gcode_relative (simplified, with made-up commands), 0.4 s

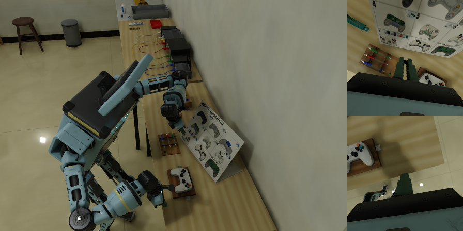R 512 -215 124, 31 17 -93, 49 -87 0, 0. L 431 235 195, 29 32 -90, 76 -65 1, 9. Base. Camera 834 -958 1364, -28 72 -64, 93 38 2

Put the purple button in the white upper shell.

T2 G91 G1 X40.0 Y-84.1 Z-16.3 A-0.2 B-0.4 C-4.7 S6.1
